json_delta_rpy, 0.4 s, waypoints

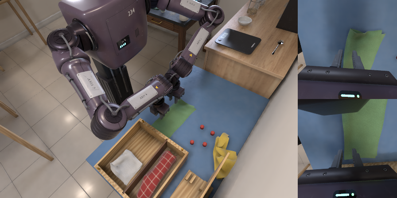R 294 -39 59, -1 0 -100, 100 1 -1, 26. L 296 90 59, 1 0 -100, 100 1 1, 27. Base. Camera 648 -397 901, -45 39 -80, 75 65 -10

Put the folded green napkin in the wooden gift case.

{"right": {"position": {"x": -1.0, "y": 1.6, "z": -4.6}}, "left": {"position": {"x": -1.1, "y": 0.6, "z": -4.6}, "rotation": {"roll": -0.1, "pitch": 0.0, "yaw": 0.0}}}
